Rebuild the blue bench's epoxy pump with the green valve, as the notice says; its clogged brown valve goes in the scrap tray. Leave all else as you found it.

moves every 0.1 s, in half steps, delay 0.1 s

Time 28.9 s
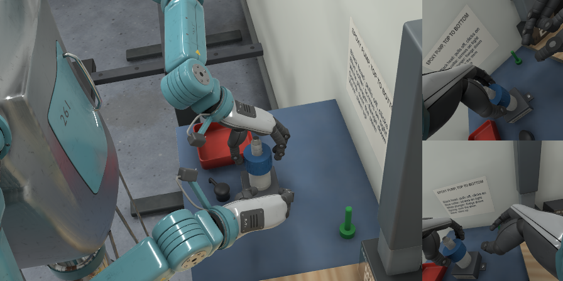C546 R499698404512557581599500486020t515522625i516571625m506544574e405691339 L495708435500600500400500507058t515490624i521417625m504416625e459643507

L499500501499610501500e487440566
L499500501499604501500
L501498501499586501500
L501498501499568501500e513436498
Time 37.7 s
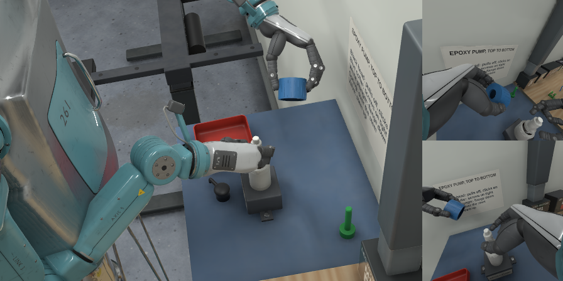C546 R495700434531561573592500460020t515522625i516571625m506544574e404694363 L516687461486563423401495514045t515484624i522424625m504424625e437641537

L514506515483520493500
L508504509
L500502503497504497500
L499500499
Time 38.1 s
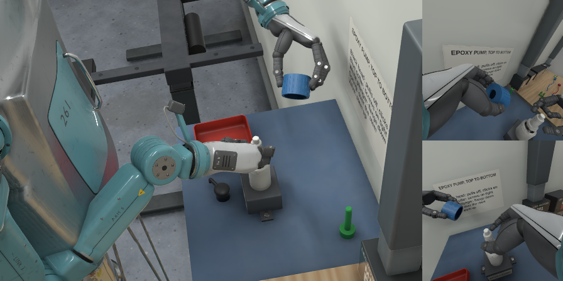C546 R495700434531561573592500460020t515522625i516571625m506544574e404694363 L517688463481557420403500523045t514484624i522424625m504424625e437648533

hold
hold
R500498500
Re511500491
R500498500
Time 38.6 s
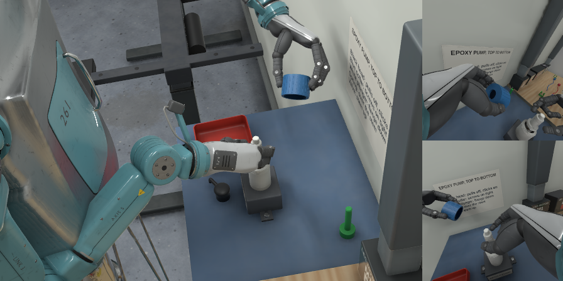C546 R495700434531561573592500460020t515522625i516571625m506544574e405694362 L517688463481557420403500523045t514484624i522424625m504424625e437648533

hold
hold
hold
Rt500507500i500496500
hold
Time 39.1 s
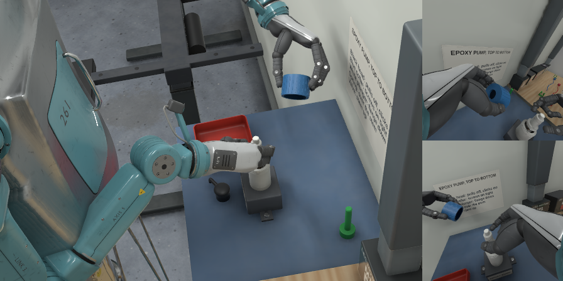C546 R495700434532561573592500460019t515523625i516570625m506544574e405694361 L517688463481557420403500523045t514484624i522424625m504424625e437648533

Rt500506500 Lt503478496
Rt500505500i500496500
Rt500505500
Ri500496500
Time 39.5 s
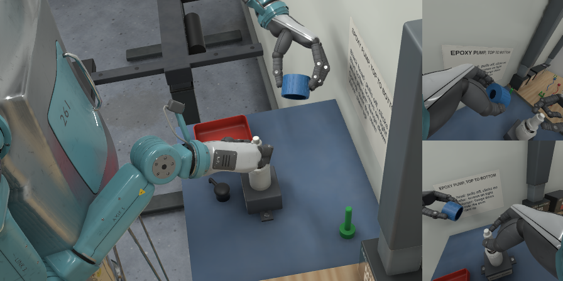C546 R495700434531561573592500460009t515531625i516566625m506543574e405694361 L517688463481557420403500523045t515484624i522424625m504424625e437648533

Rt500500499i500496500
Ri500496500
Rt500504499i500499500
Rt500510498i500496498m500500498
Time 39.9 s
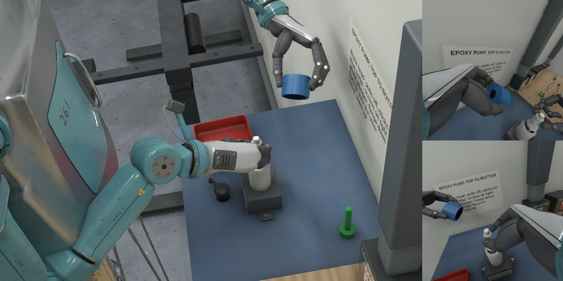C546 R495700434531561573592500460008t515530624i516563626m506543574e405694361 L517688463481557420403500523045t515484624i522424625m504424625e437648533

Rt501514497i501492497m500500497
Ri501490497m500500497
R500494500i502489497m500500497
R501484499m500500497e514500493
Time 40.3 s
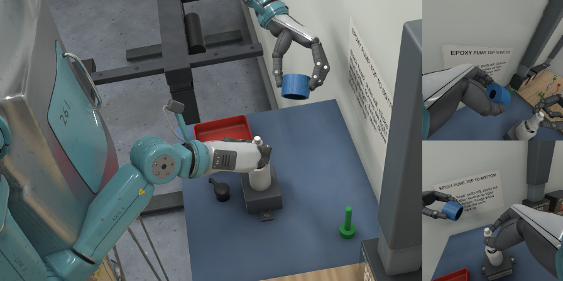C546 R495700434531561573592500460005t515534624i515564625m506544571e405694361 L517688463481557420403500523045t515484624i522424625m504424625e437648533

R500470500m500500497e528500487
R500458500m500500497e539500483
R495458490500498500500e539498473
R487470481500496500500m500500497e530496457
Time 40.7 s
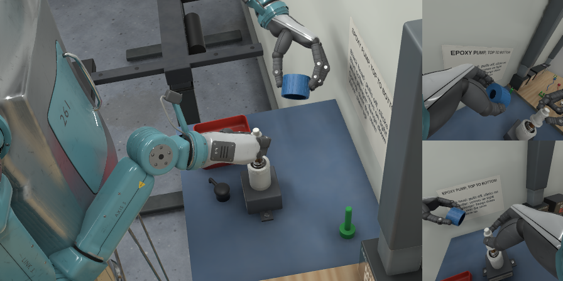C546 R494692433531561573592500461005t515534624i516563625m506544567e412694358 L517688463481557420403500523045t515484624i522424625m504424625e437648533

R475498468500496500500e503494439
R465532455500494500500m500500497e473492425
R460562449500492500500e451488419
R463582451500492500500e447482424
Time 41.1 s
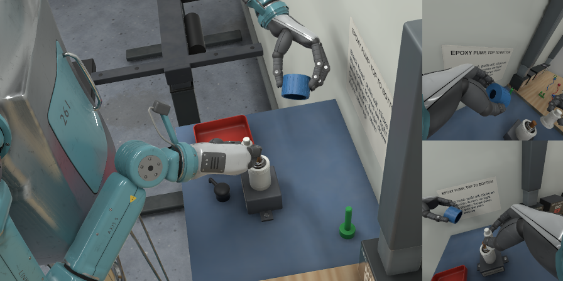C546 R488697425528561574593500464005t515534624i516563625m507544564e408693343 L517688463481557420403500523045t515484624i522424625m504424625e437648533

R469592459500492500500t501510497m500501498e452480436
R475600468500492500500e462482456
R483598477500494500500e472488475
R489590485500494500500
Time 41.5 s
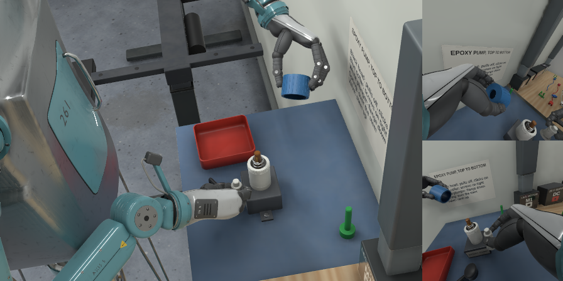C546 R483717418524561576595500470006t515534624i516563625m507545562e400689333 L517688463481557420403500523045t515484624i522424625m504424625e437648533

R494572492
R500552497500498500500
R500534500499498501500
R500522500
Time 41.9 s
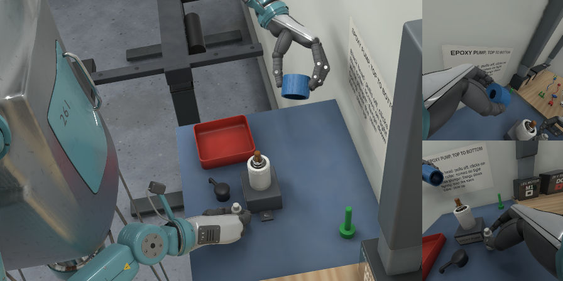C546 R482729417522561576596500472006t515534624i516563625m507545562e398689335 L517688463481557420403500523045t515484624i522424625m504424625e437648533

R500512500
hold
hold
R500500500t501508498i501492498
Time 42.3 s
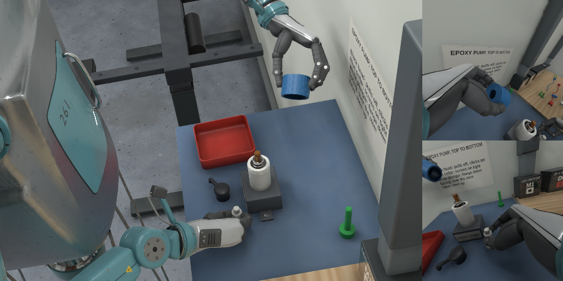C546 R482730417522561576596500472006t516534624i516563625m507545562e398689335 L517688463481557420403500523045t515484624i522424625m504424625e437648533

Rt500503499i500497499 Lt501478495i498513497m501508497
Rt500499500i500501500
Rt500499500i500501500
Rt500498500i500502500
Rt500498500i500502500
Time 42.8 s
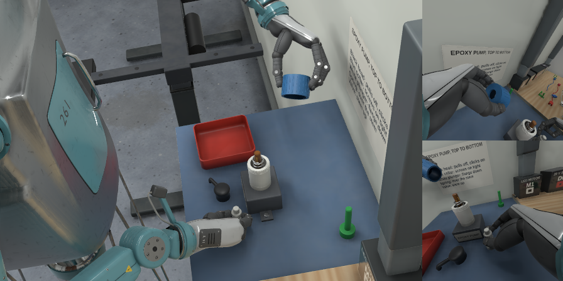C546 R482730417522561576596500472008t515532624i516565625m507545562e398689335 L517688463481557420403500523045t515484624i521424625m505424625e437648533

Rt500496500i500504500
Rt500495500i500503500m500499503
R500498500i500501500m500498507
R498494496t500496500i499500500m500499509
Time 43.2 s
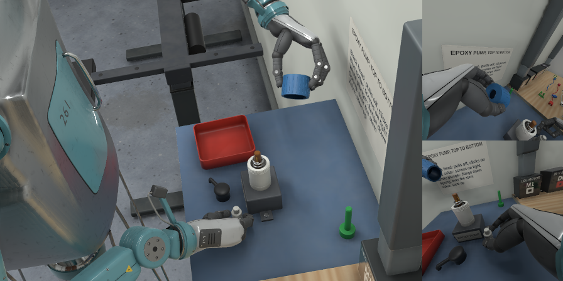C546 R482730417522561576596500472014t515527624i516569625m507544564e398689335 L517688463481557420403500523045t515484624i521424625m504424625e437648533

R496488486i499500500
R494478476501502499500m500500502
R494464473m500500502
R503446484501506499500m500500502
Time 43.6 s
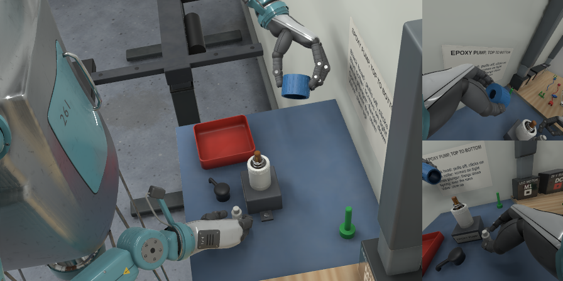C546 R481727413523561576596500471016t515525624i515569625m507543571e397688331 L517688463481557420403500523045t515484624i521424625m505424625e437648533

R516428506503508500500e517502496
R529422531503508500500m500501502
R537424552503508500500
R539440564501510499500
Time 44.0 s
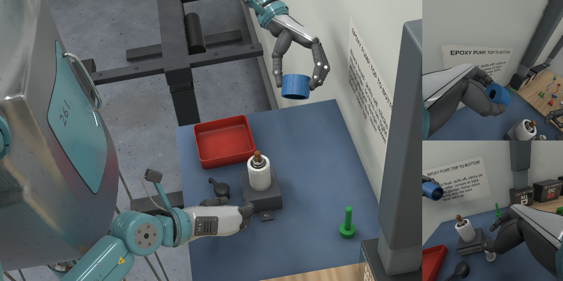C546 R485712416527560576594500467017t515524624i515569625m507543573e402690335 L517688463481557420403500523045t515484624i521424625m505424625e437648533

R541460568501510499500
R535488563e538516568
R526512552500504500500e539506540
R516526536e534502519
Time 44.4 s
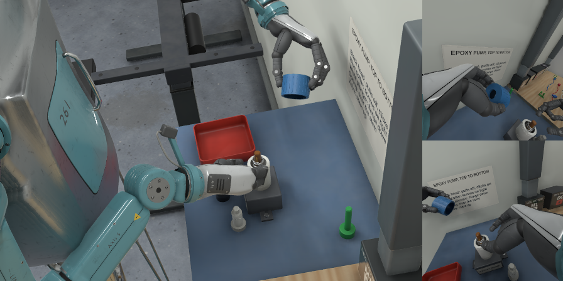C546 R493706429531559575592500462017t515524624i515569625m507544574e410693349 L517688463481557420403500523045t515484624i521424625m505424625e437648533

R510522522e525500508
R506514511e514500502 Lt500478496i500513498m500508498
Re506500500
hold
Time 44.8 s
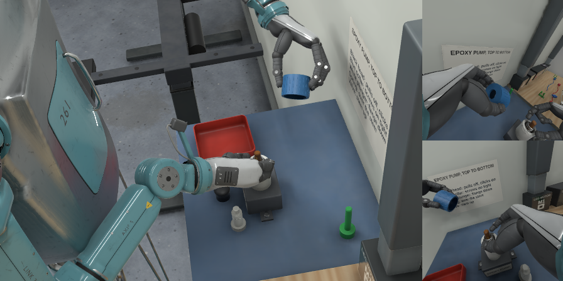C546 R495710434532559574592500461017t515524624i515569625m507544574e413694350 L517688463481557420403500523045t514484624i521424625m504424625e437648533

hold
Rt500503500i500498500
Rt500505500i500496500
Ri500496500
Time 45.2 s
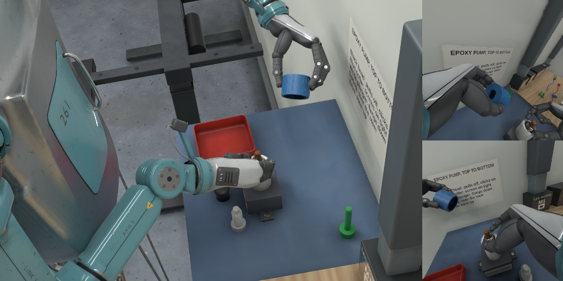C546 R495710434532559574592500461014t515527624i515567625m507544574e413694350 L517688463481557420403500523045t514484624i521424625m504424625e437648533

Rt500504500i500495500
Rt500504500i500495500
Rt500504500
Rt500502499i501498499
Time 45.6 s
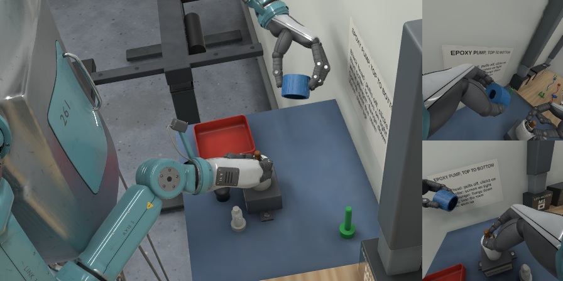C546 R495710434532559574592500461009t515530625i515563626m507544574e413694350 L517688463481557420403500523045t514484624i521424625m504424625e437648533

Rt500506498i501494498m500500498
Rt501510497i502490497m500500497
Lt503478496
Rt501510497m500500497
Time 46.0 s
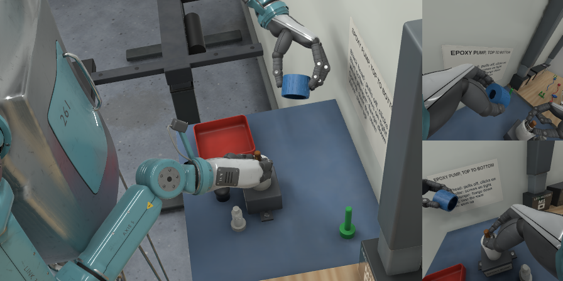C546 R495710434532559574592500461007t515531624i516562625m507544572e413694350 L517688463481557420403500523045t514484624i521424625m504424625e437648533

Rm500500497
Rm500500497
Rm500500497
hold
Ri501490497m500500497
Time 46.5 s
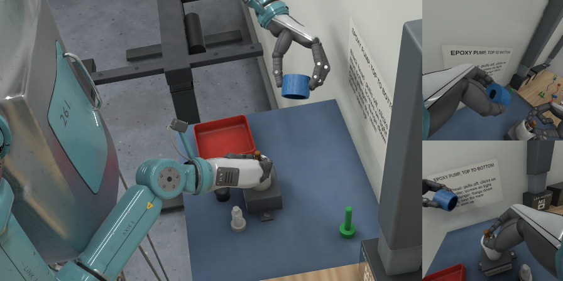C546 R495710434532559574592500461007t515531624i516562625m507544567e413694350 L517688463481557420403500523045t515484624i521424625m504424625e437648533

R500494500
R500486500m500500497
R500474500
R500462500
R500444500m500501499e525496496
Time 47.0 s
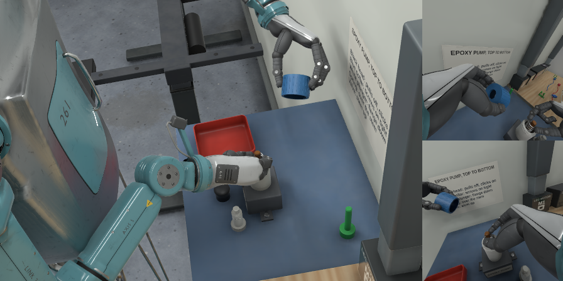C546 R495706434532559574592500461007t515531624i516562625m507544564e414694350 L517688463481557420403500523045t515484624i521424625m504424625e437648533

R500426500e537496498
R501428499e534496501
R505446494
R513480482500498500500
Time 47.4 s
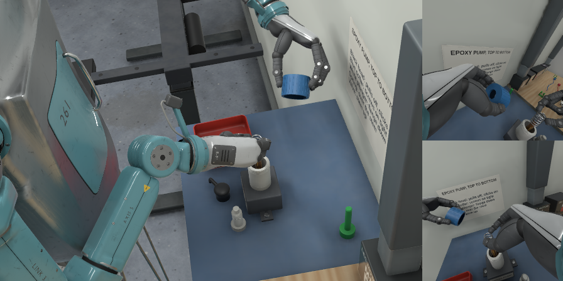C546 R495693433532559574592500461008t515531624i516562625m507545563e421693350 L517688463481557420403500523045t515484624i521424625m504424625e437648533

R521516468500496500500
R528550456503494500500
R534574450503492500500
R532588448500492500500e502482438
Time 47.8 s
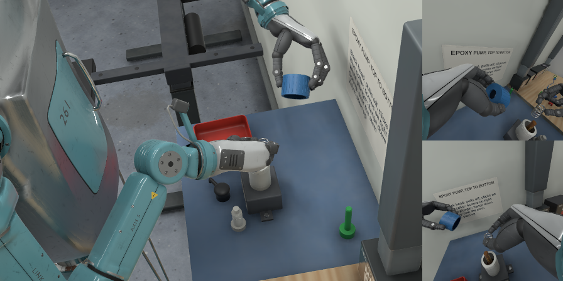C546 R500698427529558576593500464008t515531624i516562625m507545563e421691341 L517688463481557420403500523045t515484624i521424625m504424625e437648533

R531594450500492500500
R527594457500492500500
R522592466500492500500
R516578476500494500500
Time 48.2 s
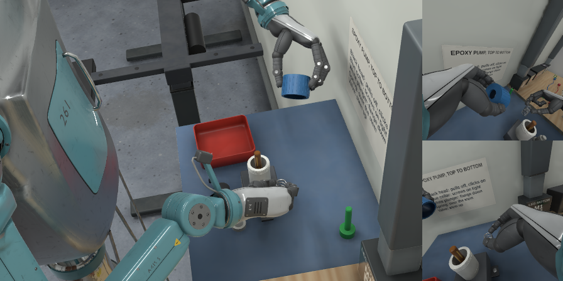C546 R506717417525558577595500470008t515531624i516562625m507545563e422688333 L517688463481557420403500523045t515484624i521424625m504424625e437648533

R508558488500496500500
R503538497
R500524500
R500512500
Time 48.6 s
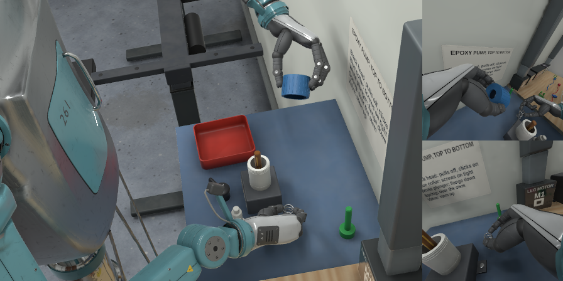C546 R507728415523558578596500472008t515531624i516562625m507545563e421689335 L517688463481557420403500523045t515484624i521424625m504424625e437648533

hold
hold
Rt501505499i501495499
R500498500t499500500i500499500
Rt500499500i500501500
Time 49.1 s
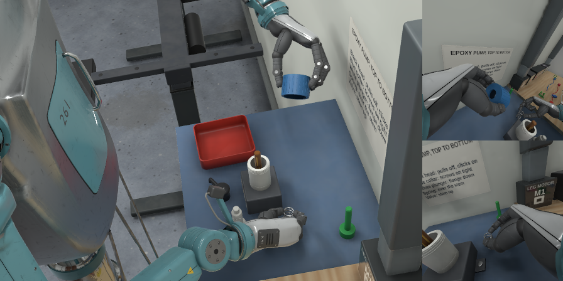C546 R507729415523558578596500472008t516531624i516563625m507545563e421689335 L517688463481557420403500523045t515484624i521424625m504424625e437648533

Rt500498500i500501500
Rt500498500i500502500
Rt500498500i500503500
Rt500497500i500503500
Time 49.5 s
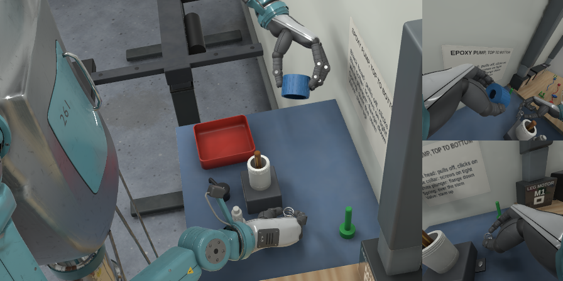C546 R507729415523558578596500472012t515528624i516565626m507545563e421689335 L517688463481557420403500523045t515484624i521424625m504424625e437648533

Ri500503500m500499505
Rt500498500i500503500m500500506
R498496496t500498500m499500506
R496488486m499500506
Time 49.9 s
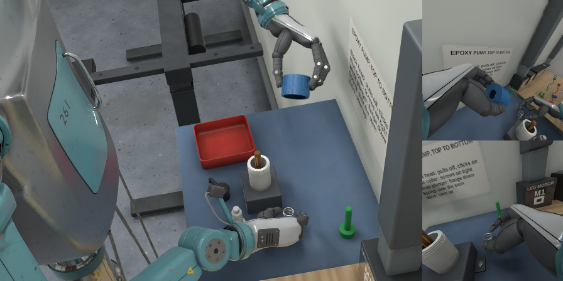C546 R507729415523558578596500472016t515526624i516569626m507545568e421689334 L517688463481557420403500523045t515484624i521424625m504424625e437648533

R489476477m500499504
R481462473500504500500m500499504e486488461
R471446488500506500500m500500502
R461430511501508499500
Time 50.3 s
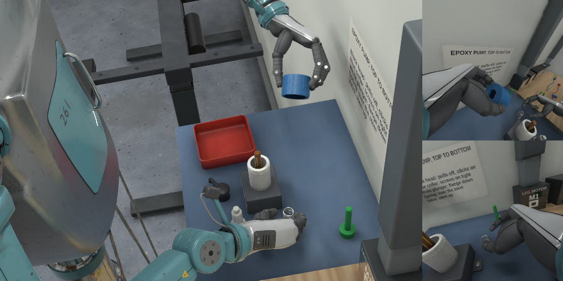C546 R505722410524558578595500470017t515525624i516569626m506544573e418687328 L517688463481557420403500523045t515484624i521424625m504424625e437648533

R456422538501508499500m500500501
R455426559501508499500
R462442570503508500500e481524566
R472462574503508500500e486522576
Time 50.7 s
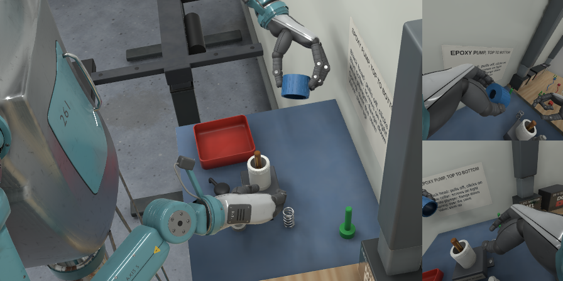C546 R496707419529557577594500465017t515525624i516569626m506544574e412691336 L517688463481557420403500523045t515484624i521424625m504424625e437648533

R487488566500506500500e492518573
R500512554500504500500e498512560
R508526539e504506538
R509522524e511502518
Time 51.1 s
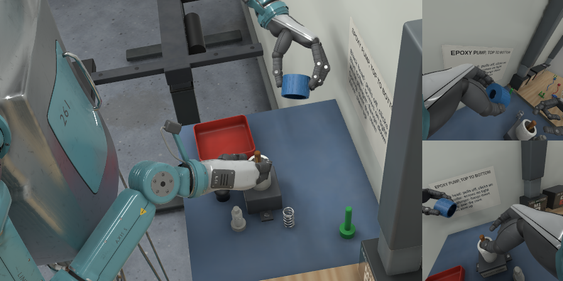C546 R494706431532557576592500461017t515525624i516569626m506543574e411693349 L517688463481557420403500523045t515484624i521424625m504424625e437648533

R505514512e512500505
Re507500501
hold
hold
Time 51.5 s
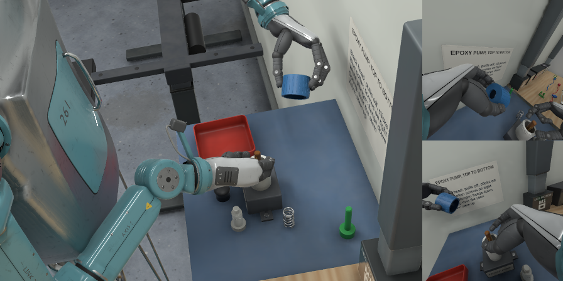C546 R495708434532557576592500461017t515525624i516569626m506543574e413693349 L517688463481557420403500523045t515484624i521424625m504424625e437648533

Rt500504500i499495500
hold
Rt500504500i500494500
Rt500504500i501494500
Ri501494500
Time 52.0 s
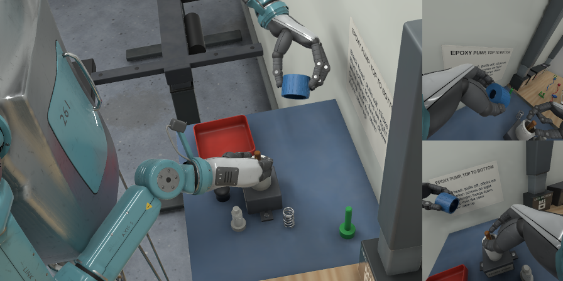C546 R495708434532557576592500461010t515529624i515564626m506543574e413693349 L517688463481557420403500523045t515484624i521424625m504424625e437648533

Rt500503500i501494500
Rt500503500i501494500
Rt500504500i501494500
Rt500504500i500499499
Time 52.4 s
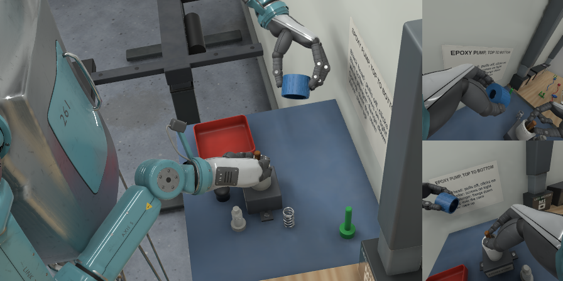C546 R495709434532557576592500461004t515532624i516558626m506544574e413693349 L517688463481557420403500523045t515484624i521424625m504424625e437648533

Rt500504500
Rt500506498i501490497m500500499
Rt501513496i503481494m500500497
Rt502518493i504475490
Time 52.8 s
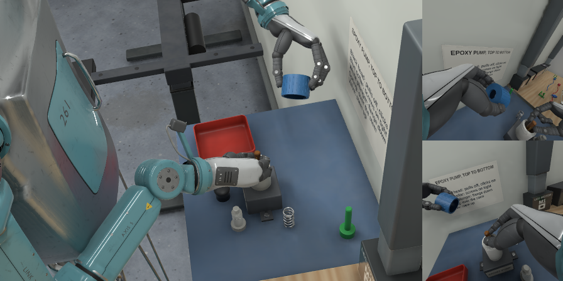C546 R495708434532557576592500461001t515535624i516557626m506544574e413693349 L517688463481557420403500523045t515484624i521424625m504424625e437648533

Rm500500497
R499498501t502517494i503480492m500500497
R500494503t501511497i501487496m500500497
R501490501t501509497i502489496m500500497
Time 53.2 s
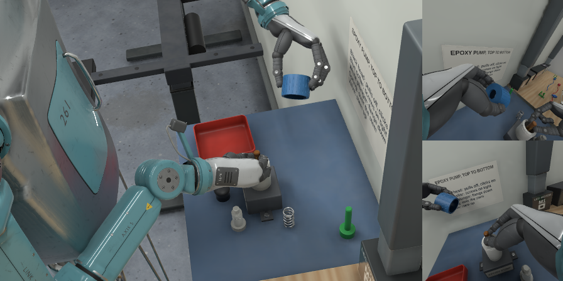C546 R495708434532557576592500461000t515535624i516555626m506544570e413693349 L517688463481557420403500523045t515484624i521424625m504424625e437648533

R500486500m500500497
R500478500t502512496i502486495m500500497
R500470500t504514495i503485494m500500497
R500458500t504516495i503483494m500500497
